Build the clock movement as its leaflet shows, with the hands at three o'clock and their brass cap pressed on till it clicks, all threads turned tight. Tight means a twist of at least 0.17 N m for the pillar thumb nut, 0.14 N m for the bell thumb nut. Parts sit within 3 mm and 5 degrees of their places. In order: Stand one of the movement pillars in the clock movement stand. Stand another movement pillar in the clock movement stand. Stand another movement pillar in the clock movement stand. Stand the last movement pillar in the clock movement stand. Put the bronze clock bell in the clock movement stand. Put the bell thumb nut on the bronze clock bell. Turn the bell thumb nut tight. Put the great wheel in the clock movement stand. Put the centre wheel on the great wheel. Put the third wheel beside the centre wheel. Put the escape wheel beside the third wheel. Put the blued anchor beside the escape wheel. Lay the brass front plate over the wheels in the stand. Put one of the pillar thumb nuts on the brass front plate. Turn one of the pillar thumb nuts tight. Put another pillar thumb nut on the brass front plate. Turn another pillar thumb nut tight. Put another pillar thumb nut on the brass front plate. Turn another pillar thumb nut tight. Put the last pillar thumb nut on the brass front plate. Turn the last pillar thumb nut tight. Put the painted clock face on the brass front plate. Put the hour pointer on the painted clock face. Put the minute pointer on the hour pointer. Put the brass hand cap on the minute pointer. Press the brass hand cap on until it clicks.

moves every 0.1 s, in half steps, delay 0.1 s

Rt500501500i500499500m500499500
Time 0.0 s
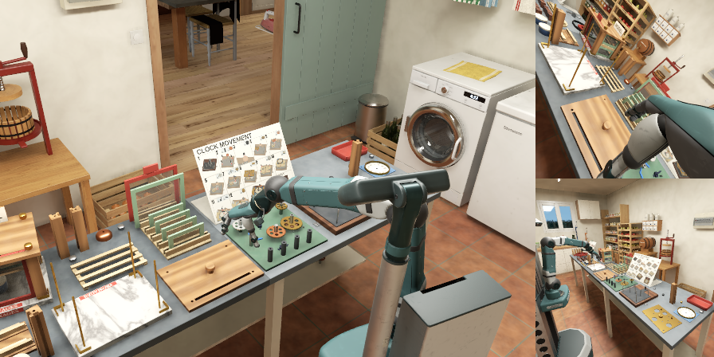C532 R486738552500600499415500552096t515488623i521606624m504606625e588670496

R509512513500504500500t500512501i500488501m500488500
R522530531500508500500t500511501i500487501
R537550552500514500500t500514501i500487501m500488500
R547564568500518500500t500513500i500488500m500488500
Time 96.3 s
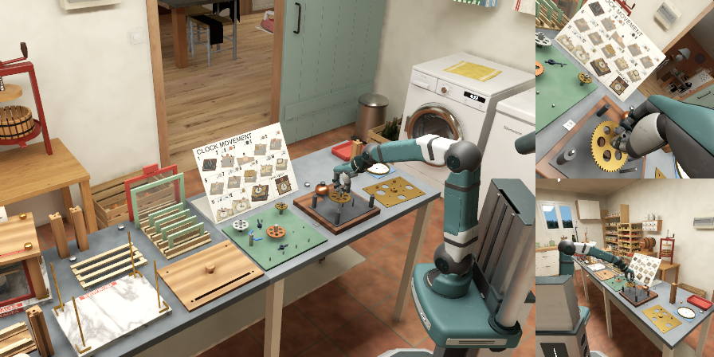C532 R578757652500600501441499581005t516536624i521556625m504556626e645671564

hold
hold
R502498501
hold
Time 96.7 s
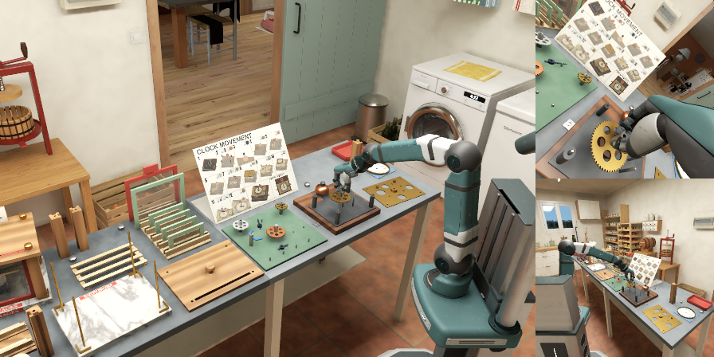C532 R578757652500600501441499581005t516536624i521556625m504556626e645671564

hold
hold
R498502499501498498500
R499504497503494497500
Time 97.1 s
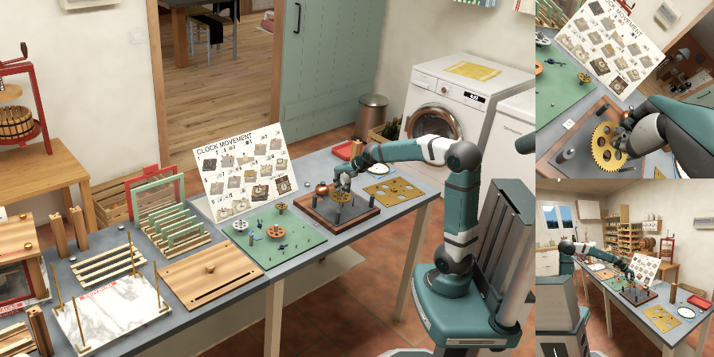C532 R578757652500600501441499581005t516536624i521556625m504556626e645671564

R499504497505492498500
R501504498505494498500
R500504500503496499500
R500508500
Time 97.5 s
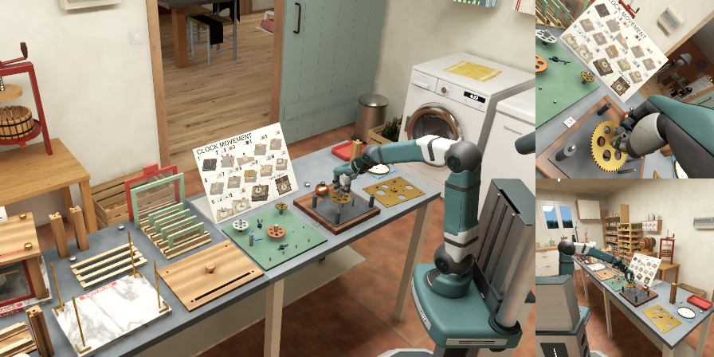C532 R578758652502600504438498578005t516536624i521556625m504556626e645670564

R501510498
R501512498
Rt499507498m500496498
hold
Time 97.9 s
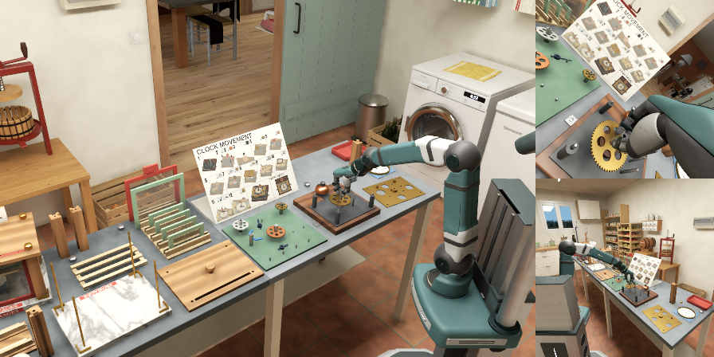C532 R578761652502600504437498578005t516536624i521556625m504556626e645671565

R500498500
hold
R500504500
R500526500
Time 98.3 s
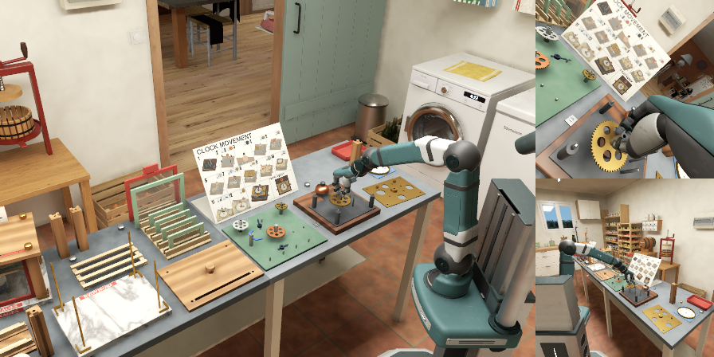C532 R578761652502600504437498578005t515536624i521556625m504556626e645671565

R500550500
R500562500
R500556500t500506498i500496499m500497498
R500534500t500502500i500499500m500499500
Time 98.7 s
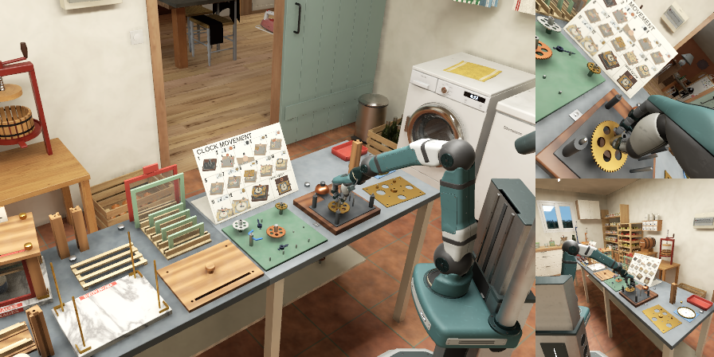C532 R578771652502600504437498578005t515536624i521556625m504556626e642672569

R500512500t500499500i500501500m500501500
Rt500497500i500503500m500503500
Rt500495500i500505500m500505500
Rt500490499i500511499m500511499
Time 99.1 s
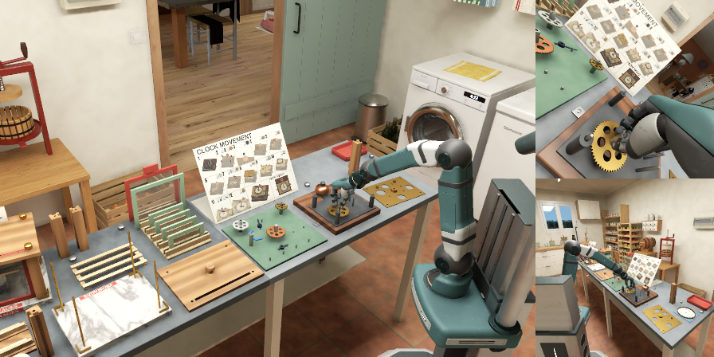C532 R578773652502600504437498578009t515534625i521558626m504558626e641672571

Rt500493500i500508500m500509500
Rt500496500m500505500
hold
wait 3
R500474500
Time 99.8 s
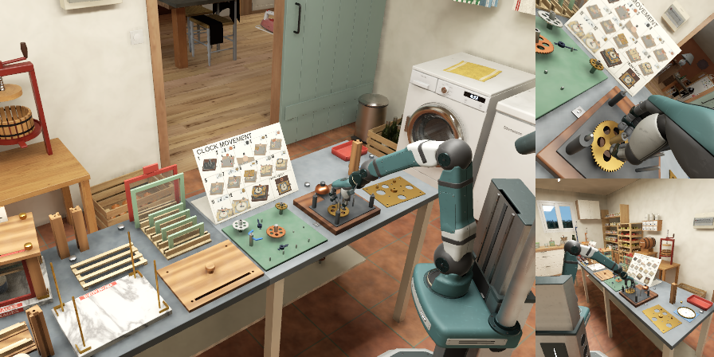C532 R578773652502600504437498578025t515526625i521567626m504567625e641672571

R498450499t500499500m500501500
R488446493500496500500
R470464483500492500500
R442484472500488500500
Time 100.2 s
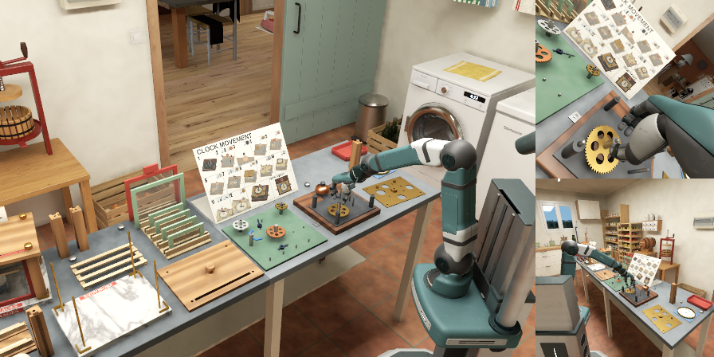C532 R577766652502600504437498577026t515526625i521567626m504567625e643671567

R420498458497482501500
R406508450497480501500
R397512446497478501500
R393512445497478501500
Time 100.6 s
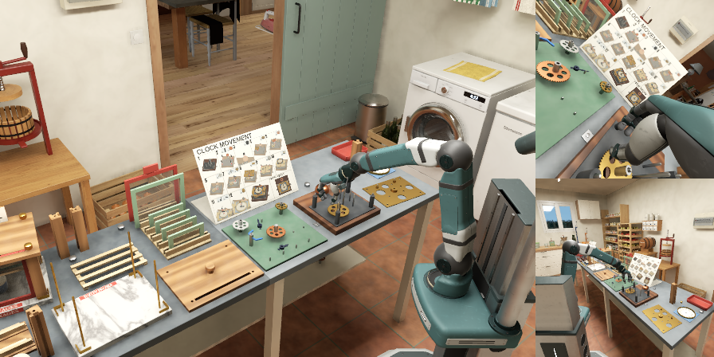C532 R563765645501600503428499570027t515526625i521567626m504568625e639672568

R392514442497480501500
R392514442497480503500
R393514440497482501500
R393514440497482501500
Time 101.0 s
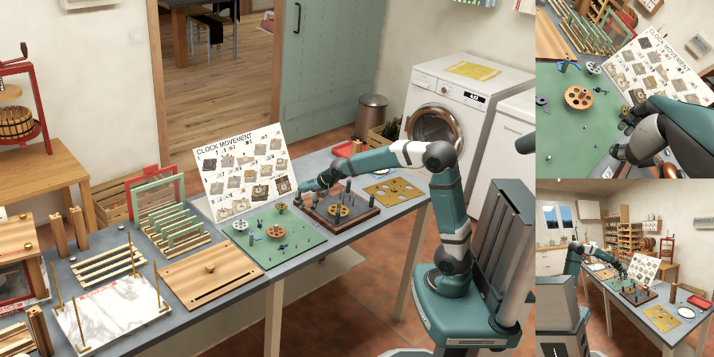C532 R542767634501600502419500559027t515526625i521567626m504568625e629675571

R394514443499482502500
R408512449499486502500
R428510459499490502500
R459504474
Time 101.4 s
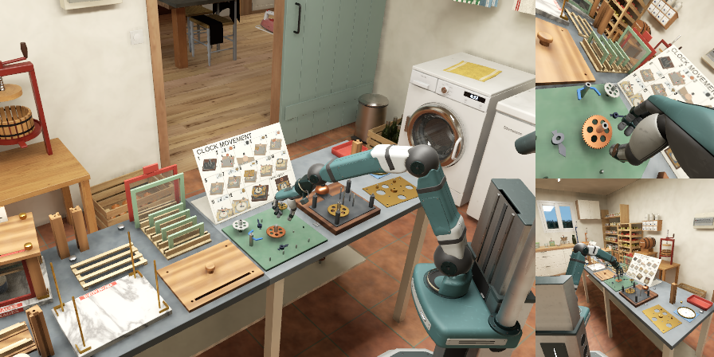C532 R522770624501600501413500548027t515526625i521567626m504568625e618680573

R483502489499498502500
hold
hold
hold
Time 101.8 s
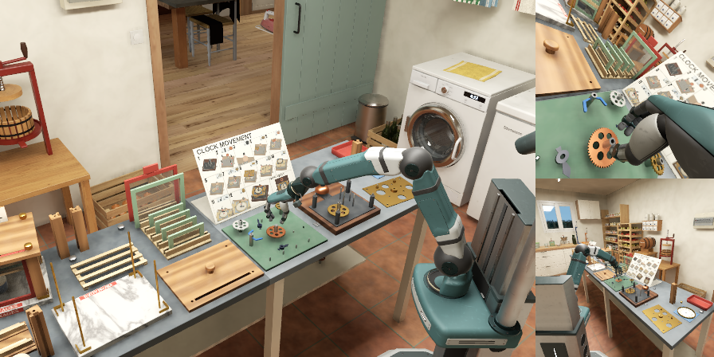C532 R516770621500600500411500546027t515526625i521567626m504568625e615681573

hold
R501516498
R502532496
R502540496
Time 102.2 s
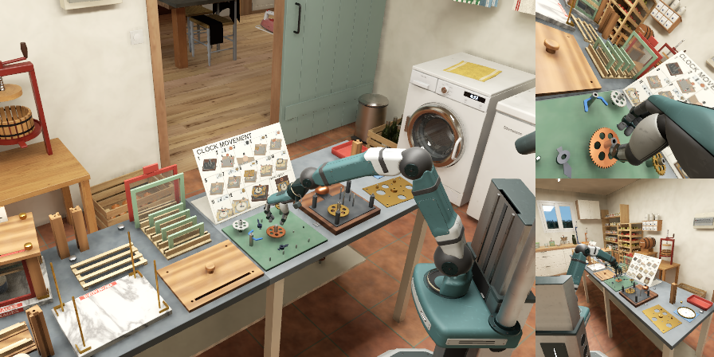C532 R516772620500600500411500546027t515526625i521567626m504568625e615681573

R501534498
R500522500
hold
hold
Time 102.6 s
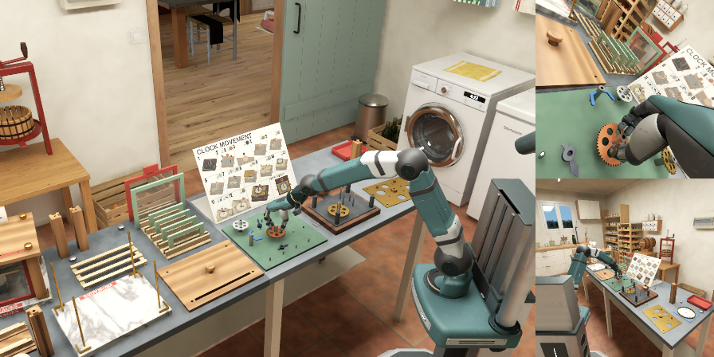C532 R516778620500600500411500546027t515526625i521567626m504568625e612683574

Rt500506500i500494500m500494500
hold
Rt500506500i500494500m500494500
Rt500505500i500494500m500494500
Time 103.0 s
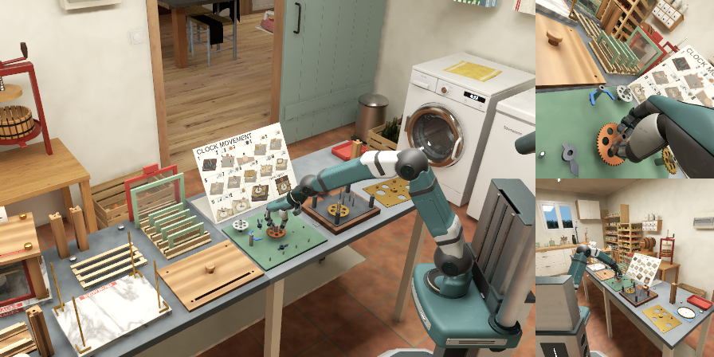C532 R516778620500600500411500546017t515530625i521562626m504563626e612683575

Rt500505500i500494500m500494500
Rt500505500i500493500m500494500
Rt500505500i500493500m500494500
Rt500502499i500497499m500499499
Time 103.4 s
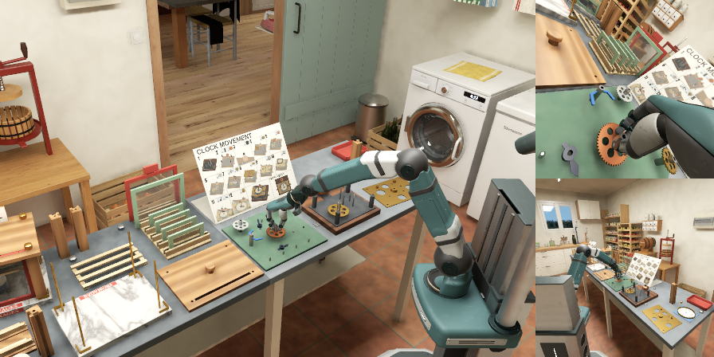C532 R516778620500600500411500546007t515535625i521556626m504557626e612683575

Rt500506498i499496498m501498499
Rt501510497i499495497m501498498
Rt501509497
hold
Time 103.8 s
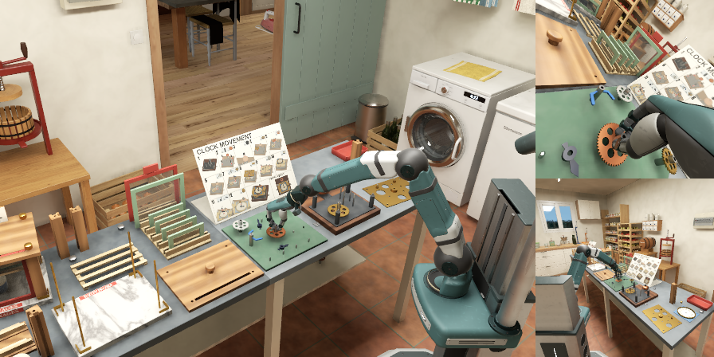C532 R516778620500600500411500546005t515536625i521555626m504556626e612683575

hold
R500474500
R506450502
R522444514500504500500
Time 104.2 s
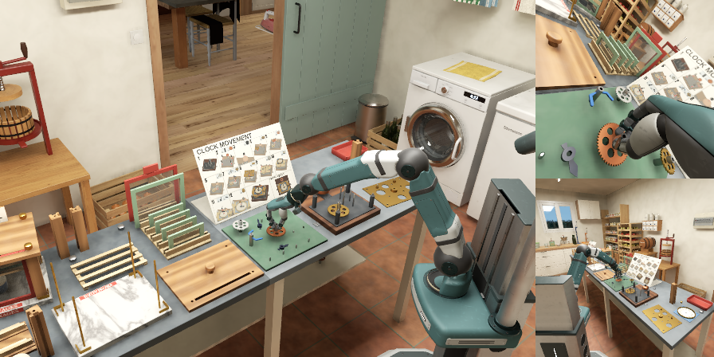C532 R516775620500600500411500546005t515536624i521555626m504556626e613683574

R542454528500508500500
R564462544500514500500
R582464553500518500500
R592466560500520500500
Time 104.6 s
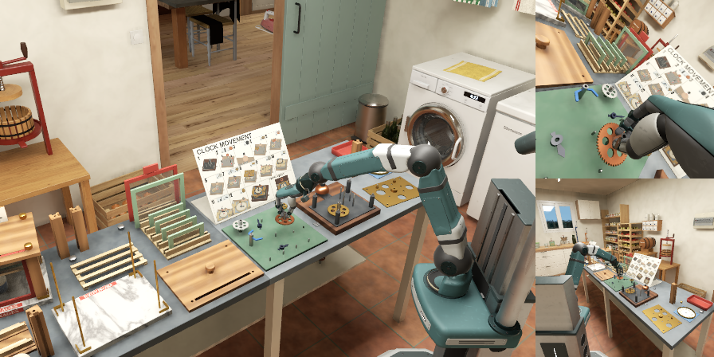C532 R526766626500600500415500552005t515536624i521555626m504557626e620678573

R593466562501520498500
R592466564501520498500
R595466563501522498500
R596466566500522500500
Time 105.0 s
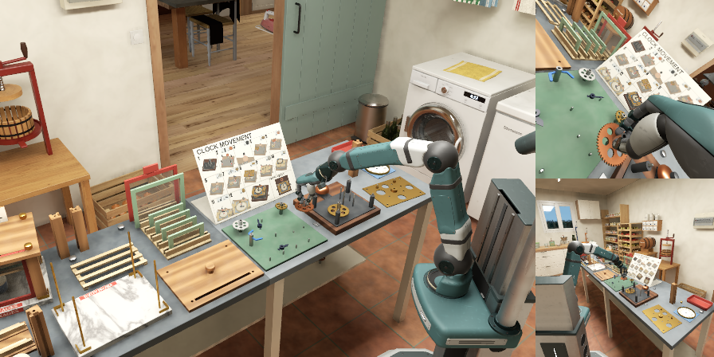C532 R545760638499600500423500564005t515536624i521555626m504557626e631674571

R596466566501522498500
R594468565501522498500
R596466566501524498500
R599466565500524500500
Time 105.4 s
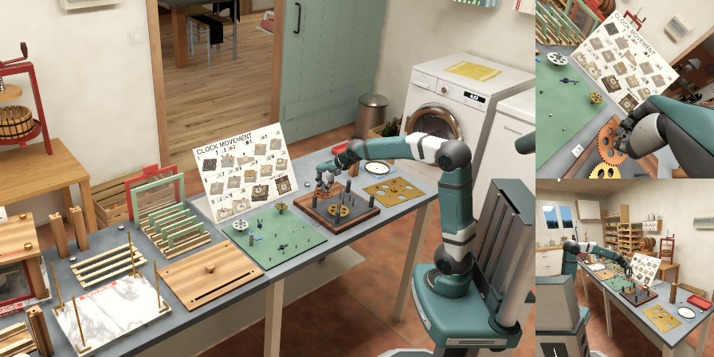C532 R563753650500600500434499575005t515536624i521555626m504557626e639672568

R595466563500524500500
R584472554499520497500
R566478545501516498500
R541488528
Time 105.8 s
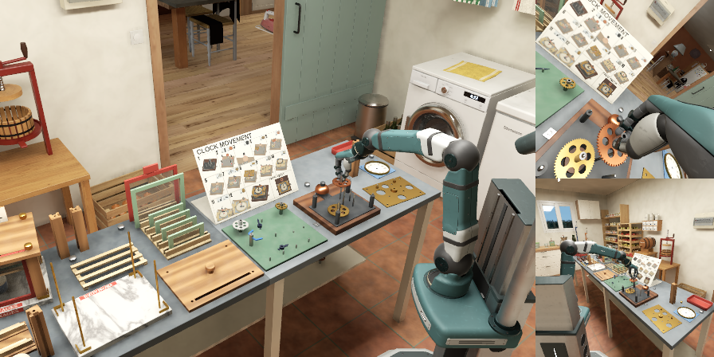C532 R580747661500600500447500585005t515536624i521555626m504557626e644671567

R518494514500504500500
hold
hold
hold
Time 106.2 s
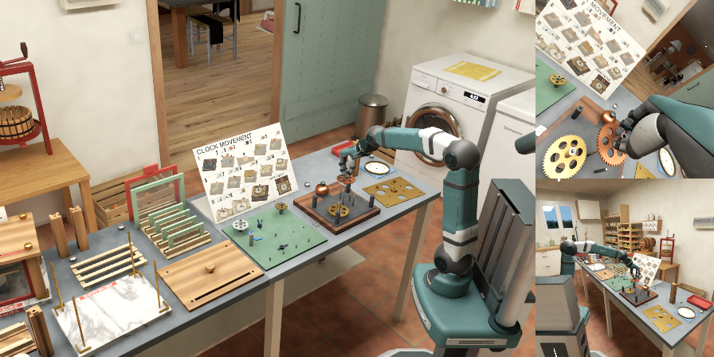C532 R583746664500600500449500586005t515536624i521555626m504557626e645671567

hold
R501506498503496497500
R501512498505492498500
R500512500
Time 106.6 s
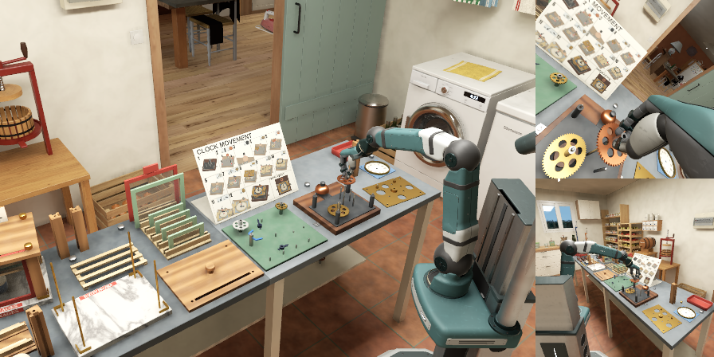C532 R584747664501600501448499585005t515536624i521555626m504557626e645671567

R500508500
R500510500500500500500
R500512500
R500508500
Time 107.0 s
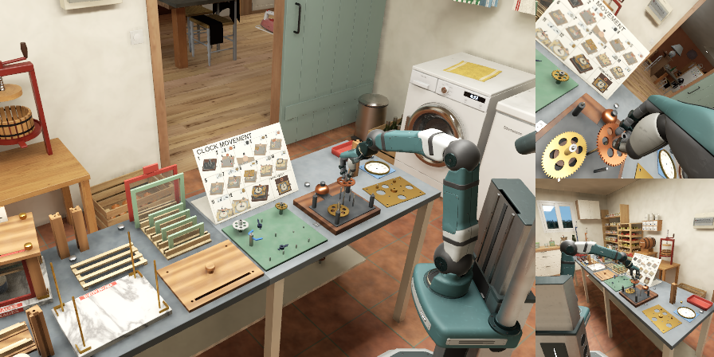C532 R584749664501600502447499584005t515536624i521555626m504557626e645671567

hold
hold
R500520500
R500544500
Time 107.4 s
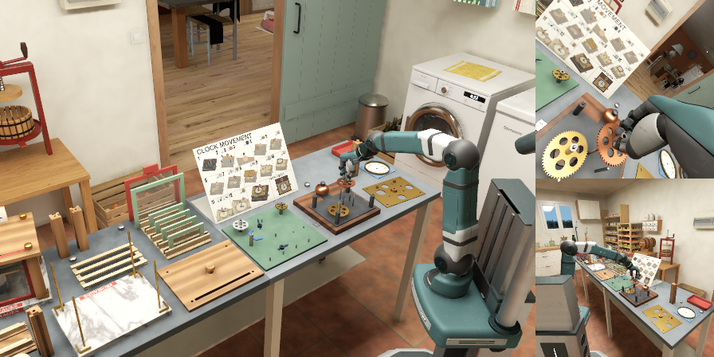C532 R584750664501600503447498584005t515536624i521555626m504557626e645671568

R500560500
R500564500
R500566500
R500564500
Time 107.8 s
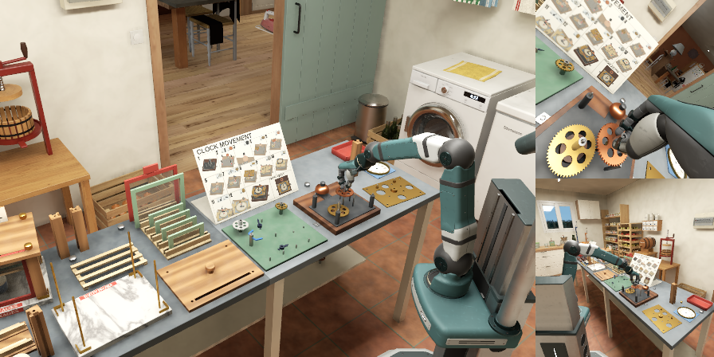C532 R584762664501600502447499584005t515536624i521555626m504556626e643672571

R500556500
R500546500t501506499i500496499
R500528500t500502500i500499500m500499500
Rt500499500i500501500m500501500
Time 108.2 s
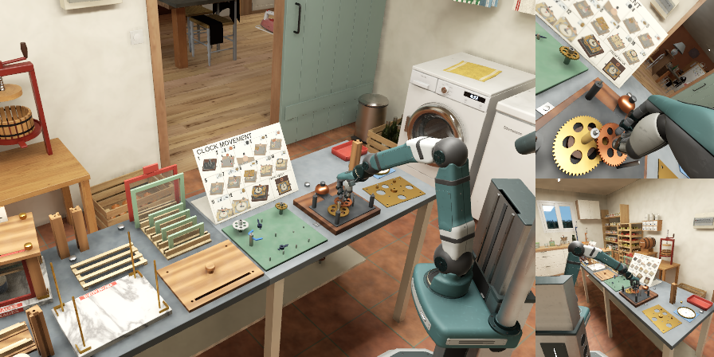C532 R584773664501600502447499584005t516536624i522556626m504556625e640674576

Rt500497500i500503500m500504500
Rt500495500i500505500m500506500
Rt500490499i500513499m500511499
Rt500494500i500510500m500508500
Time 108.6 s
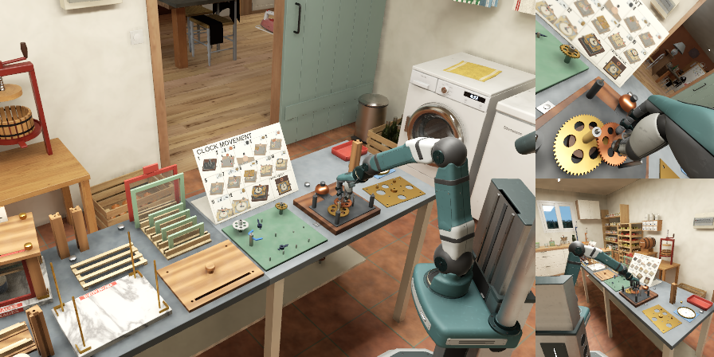C532 R584774664501600502447499584013t515532625i522559626m504561625e639674576

Ri500506500
Rm500501500
hold
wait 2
R500472500
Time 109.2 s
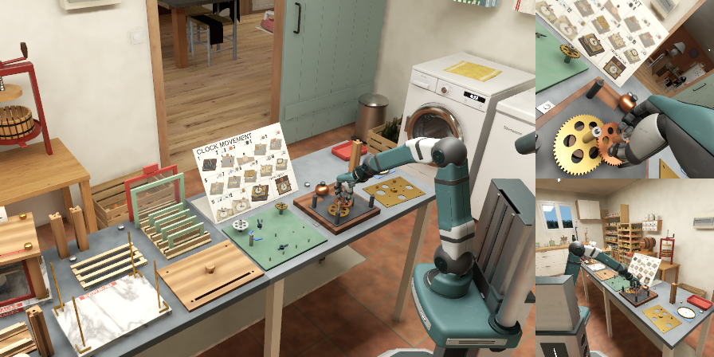C532 R584774664501600502447499584025t515527625i522567626m504567625e639674576

R500444500
R500424500
R500420500
R493430497500498500500
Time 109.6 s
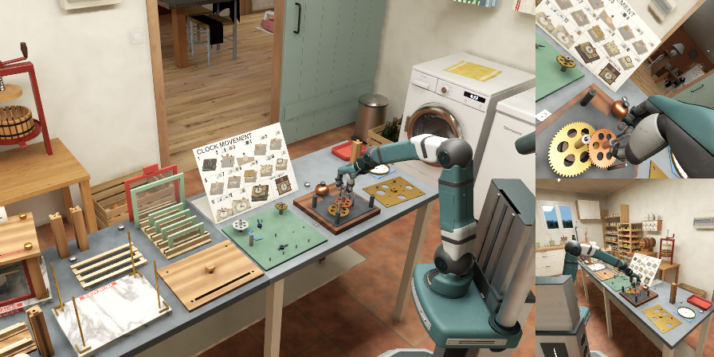C532 R584762664501600503447498584025t515527625i522567626m504567625e642672572

R482446492500496500500
R460472486498490499500
R437494478498486499500
R415512469500482500500
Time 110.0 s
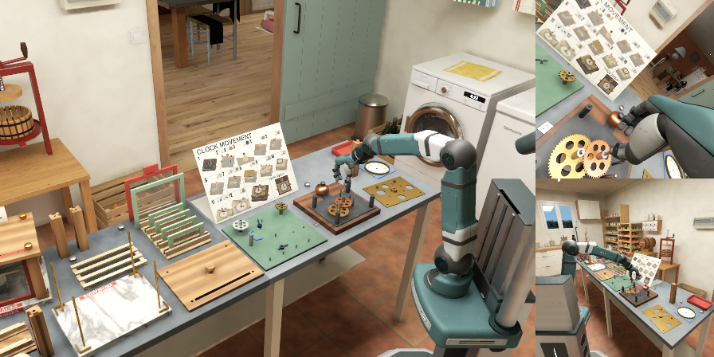C532 R578753662501600502443499582025t515527625i522567626m504567625e643671569

R401516461499480502500
R396520459499480502500
R394520458499480502500
R392520458499480502500
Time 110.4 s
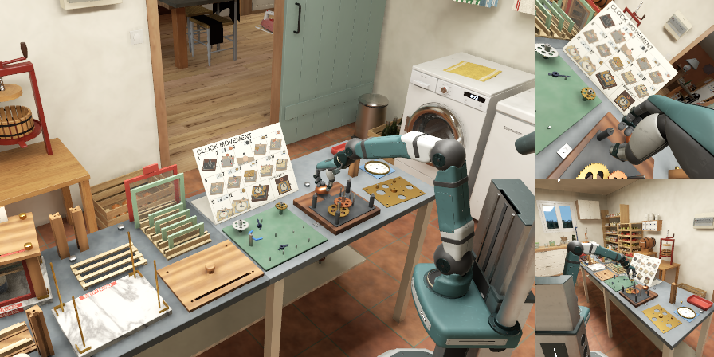C532 R559756655501600502432499573025t515527625i522567626m504567625e637673572

R392520458499480502500
R392520458499482502500
R392520458499482502500
R394520458499482502500
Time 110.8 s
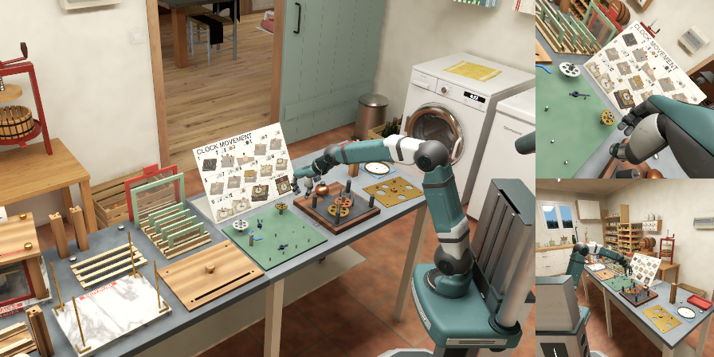C532 R538760647500600501423499564025t515527625i522567626m504567625e627677577

R392520458500482500500
R394520458499484502500
R394520458499486502500
R395520456499486502500
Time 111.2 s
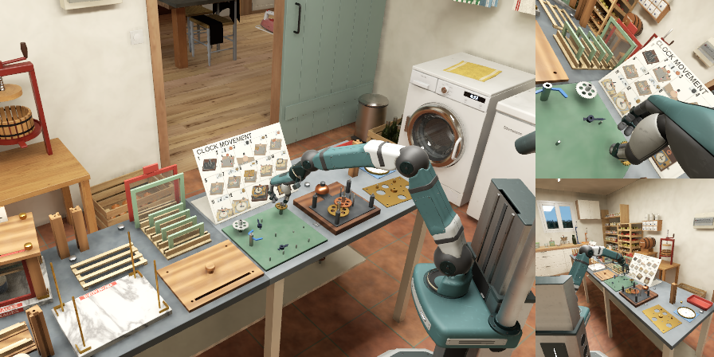C532 R517764639501600501416500554025t515527625i522567626m504567625e614684580

R395520456499486502500
R396520459499486502500
R399518461499488502500
R412516466499490502500
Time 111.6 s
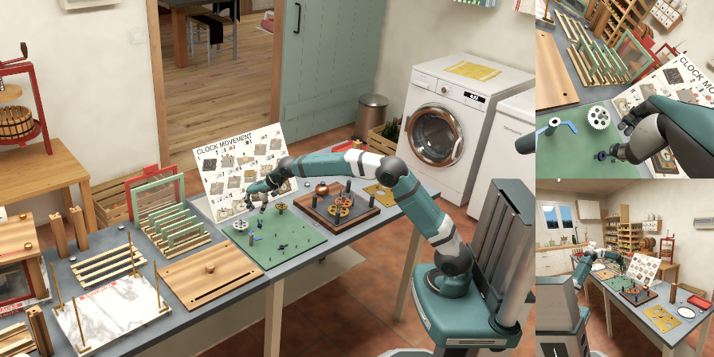C532 R496768631501600500411500545025t515527625i522567626m504567625e601694581

R432514472499492502500
R461508484
R485502494
hold
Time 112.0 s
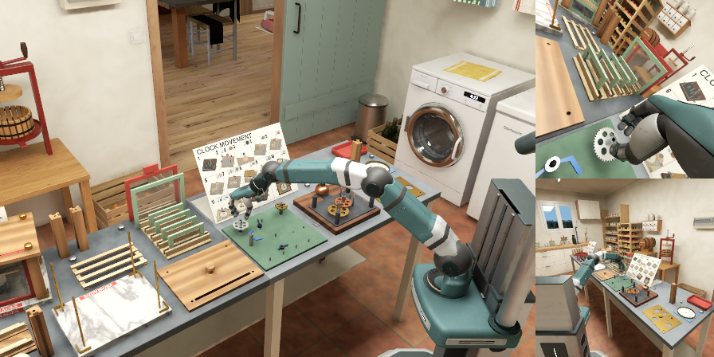C532 R484771627501600500409500541025t515527625i522567626m504567625e591704582

hold
hold
hold
R501514498
R500530496
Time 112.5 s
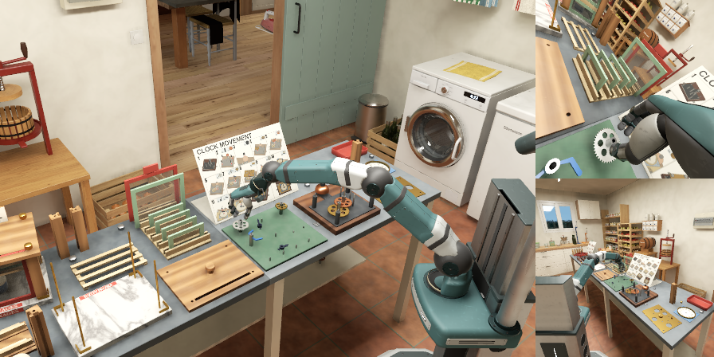C532 R484771627500600500409500542025t515527625i522567626m504567625e591704582

R499538497
R501534498
R500520500
R500508500
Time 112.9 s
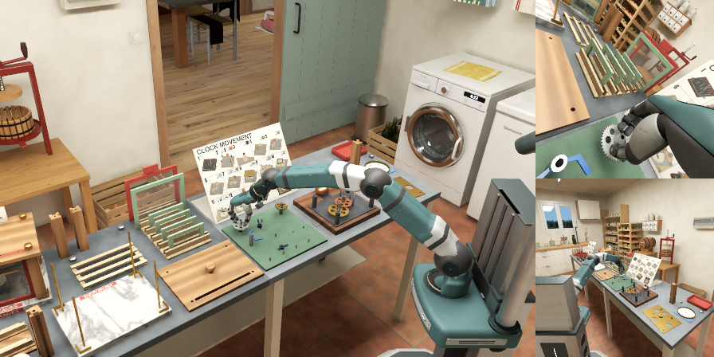C532 R484778626500600500409500541025t515527625i522567626m504567625e590705582

hold
Rt500506500i500494500m500496501
hold
Rt500506500i500493500m500495500
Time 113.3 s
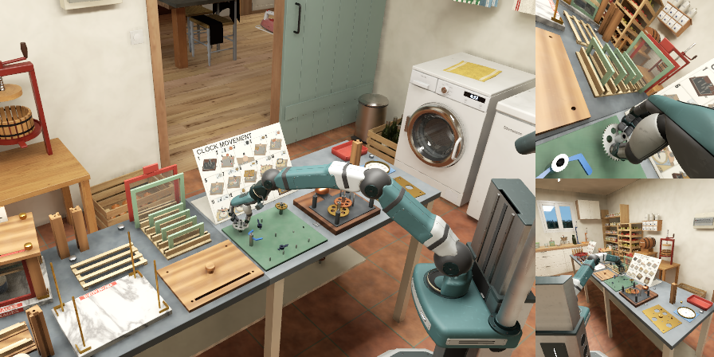C532 R484778626500600500409500541021t515529625i522565626m504566626e590705582

Rt500505500i500493500m500494500
Rt500505500i500493500m500494500
Rt500505500i500493500m500494500
Rt500505499i499493499m500494499
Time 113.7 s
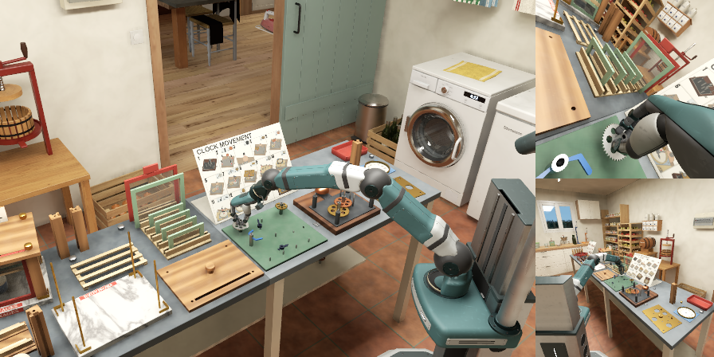C532 R484778626500600500409500541008t516535625i522557626m504559626e590705582

Rt500503499i499496499m500498499
Rt500507498i499495498
Rt501510496i499494497m500498498
Rt501510497
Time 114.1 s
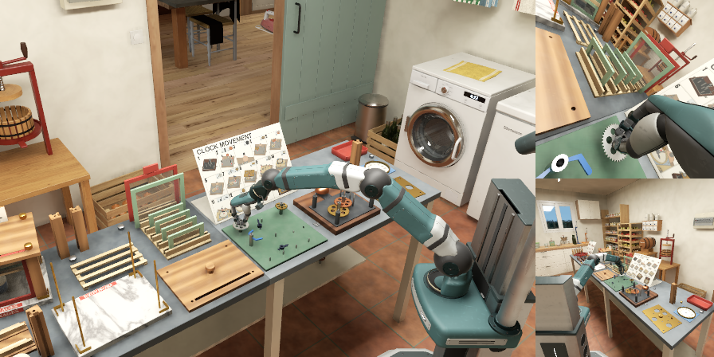C532 R484778626500600500409500541006t515535625i521555626m504558626e590705582

hold
Rt501508498i500494498
hold
hold
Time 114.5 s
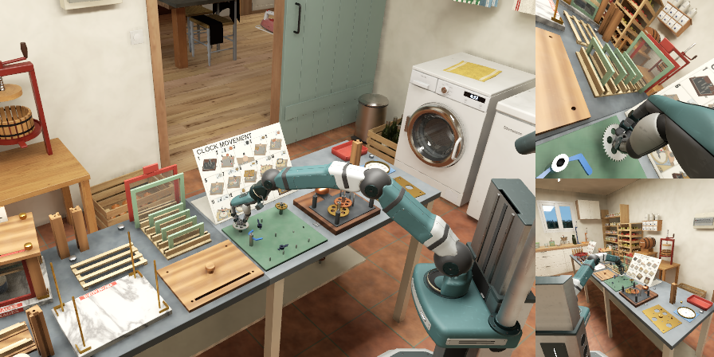C532 R484778626500600500409500541005t515536624i521555626m504557625e590705582

R502472501
R507448503
R528444510500502500500
R554458520500506500500
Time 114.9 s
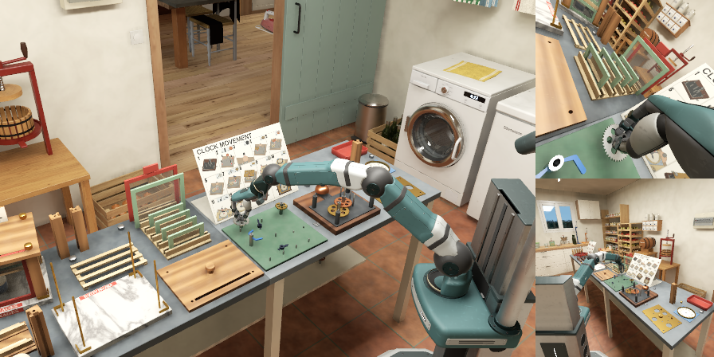C532 R485772627500600500409500542005t515536625i522555626m504558625e591704582

R583466530500510500500
R599468537500514500500
R609470539500514500500
R611470541501516498500
